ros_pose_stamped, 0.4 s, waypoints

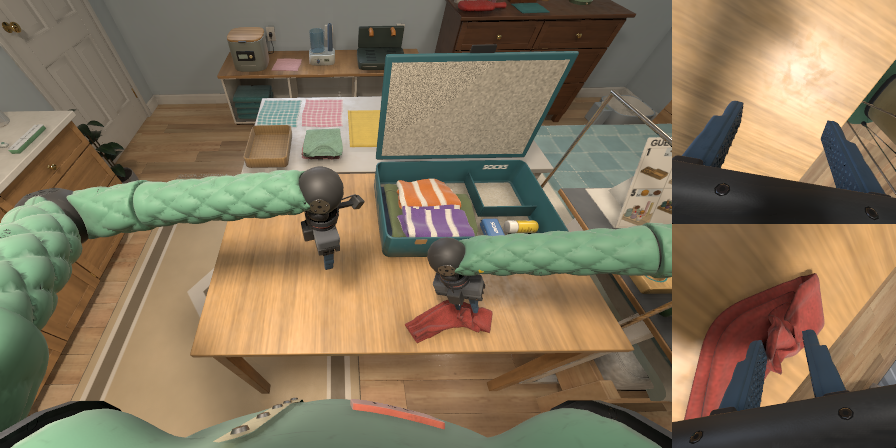R 433 -364 857, -22 -45 -87, -39 -77 50, 33. L 507 14 1022, 0 0 -100, -96 -27 0, 71. Base. Head 0 52. Camera 123 -20 1620, 62 1 -79, 0 -100 -1
right_pose: {position: {x: 0.4329, y: -0.3640, z: 0.8575}, orientation: {x: 0.940, y: -0.224, z: -0.059, w: 0.251}}
right_gripper: {position: 0.0334}
left_pose: {position: {x: 0.5073, y: 0.0143, z: 1.0223}, orientation: {x: -0.796, y: 0.605, z: 0.001, w: 0.002}}
left_gripper: {position: 0.0706}
base: {forward: 0.0000, left: 0.0000, turn_left: 0.000}
head: {pan: -0.001, tilt: 0.908}

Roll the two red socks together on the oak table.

right_pose: {position: {x: 0.4289, y: -0.3704, z: 0.8806}, orientation: {x: 0.963, y: -0.221, z: -0.034, w: 0.151}}
right_gripper: {position: 0.0424}
left_pose: {position: {x: 0.5071, y: 0.0147, z: 1.0223}, orientation: {x: -0.796, y: 0.605, z: 0.001, w: 0.002}}
